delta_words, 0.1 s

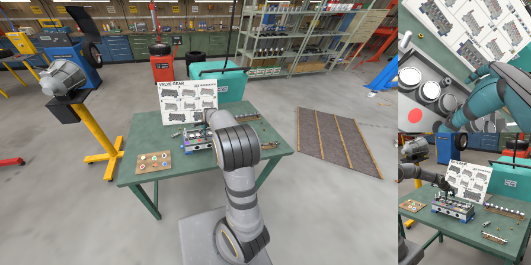R 31 536 570, 0 100 0, -5 0 100, 54, tips 12 -8 104, 13 80 104, 5 37 62. Base. Camera 653, 0 70 72, 100 0 0

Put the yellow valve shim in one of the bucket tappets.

R left 32 up 17 near 11 ccw 8 close 23t500511494i500488487m500500500 B500500500
